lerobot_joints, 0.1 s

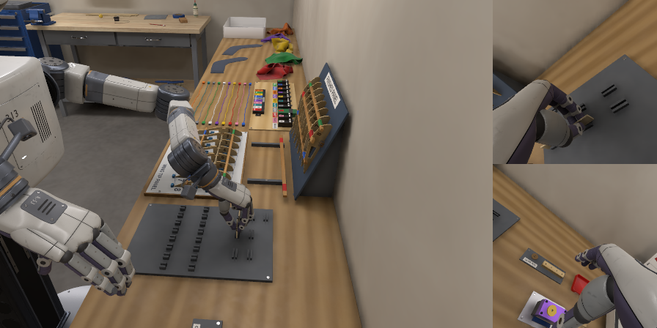R joints 79 87 -50 120 -96 84 -148, 450 -396 263, 0 -1 -100, 100 0 0, 96, tips 15 -12 123, 21 106 124, 4 106 125, -13 107 122, -28 104 102. L joints 76 12 -86 85 37 -79 77, 624 -41 33, 5 0 -100, -100 -1 -5, 0, tips 15 -40 124, 23 -54 125, 6 -53 125, -9 -40 59, -21 -40 53. Torso joints 666. Base. Camera 691 -707 646, -6 84 -54, 100 7 1
{"right_j1.pos": 79.2, "right_j2.pos": 87.5, "right_j3.pos": -49.8, "right_j4.pos": 120.4, "right_j5.pos": -95.9, "right_j6.pos": 84.4, "right_j7.pos": -147.7, "right_grip.pos": 100, "right_thumb_x.pos": 14.9, "right_thumb_y.pos": -12.0, "right_thumb_z.pos": 123.1, "right_index_x.pos": 21.1, "right_index_y.pos": 105.6, "right_index_z.pos": 124.2, "right_middle_x.pos": 3.9, "right_middle_y.pos": 106.3, "right_middle_z.pos": 125.3, "right_ring_x.pos": -12.5, "right_ring_y.pos": 106.7, "right_ring_z.pos": 121.6, "right_little_x.pos": -28.1, "right_little_y.pos": 104.4, "right_little_z.pos": 102.2, "left_j1.pos": 75.6, "left_j2.pos": 11.5, "left_j3.pos": -85.7, "left_j4.pos": 85.0, "left_j5.pos": 37.1, "left_j6.pos": -79.4, "left_j7.pos": 77.2, "left_grip.pos": 0, "left_thumb_x.pos": 15.0, "left_thumb_y.pos": -39.7, "left_thumb_z.pos": 123.9, "left_index_x.pos": 22.9, "left_index_y.pos": -53.5, "left_index_z.pos": 125.4, "left_middle_x.pos": 6.1, "left_middle_y.pos": -52.8, "left_middle_z.pos": 125.3, "left_ring_x.pos": -9.5, "left_ring_y.pos": -40.0, "left_ring_z.pos": 58.7, "left_little_x.pos": -21.2, "left_little_y.pos": -40.0, "left_little_z.pos": 53.3, "t1.pos": 666.3, "forward.pos": 0.0, "left.pos": 0.0, "turn_left.pos": 0.0}

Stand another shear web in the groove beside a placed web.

{"right_j1.pos": 79.2, "right_j2.pos": 87.5, "right_j3.pos": -49.8, "right_j4.pos": 120.4, "right_j5.pos": -95.9, "right_j6.pos": 84.5, "right_j7.pos": -147.7, "right_grip.pos": 100, "right_thumb_x.pos": 14.9, "right_thumb_y.pos": -12.0, "right_thumb_z.pos": 123.1, "right_index_x.pos": 21.1, "right_index_y.pos": 105.6, "right_index_z.pos": 124.2, "right_middle_x.pos": 3.9, "right_middle_y.pos": 106.3, "right_middle_z.pos": 125.3, "right_ring_x.pos": -12.6, "right_ring_y.pos": 106.7, "right_ring_z.pos": 121.6, "right_little_x.pos": -28.1, "right_little_y.pos": 104.4, "right_little_z.pos": 102.2, "left_j1.pos": 78.5, "left_j2.pos": 12.3, "left_j3.pos": -84.7, "left_j4.pos": 86.6, "left_j5.pos": 39.9, "left_j6.pos": -81.2, "left_j7.pos": 76.2, "left_grip.pos": 0, "left_thumb_x.pos": 16.8, "left_thumb_y.pos": -52.0, "left_thumb_z.pos": 119.5, "left_index_x.pos": 22.1, "left_index_y.pos": -48.2, "left_index_z.pos": 122.9, "left_middle_x.pos": 6.1, "left_middle_y.pos": -46.8, "left_middle_z.pos": 121.8, "left_ring_x.pos": -9.5, "left_ring_y.pos": -41.0, "left_ring_z.pos": 57.6, "left_little_x.pos": -21.1, "left_little_y.pos": -40.7, "left_little_z.pos": 52.2, "t1.pos": 666.3, "forward.pos": 0.0, "left.pos": 0.2, "turn_left.pos": 0.0}
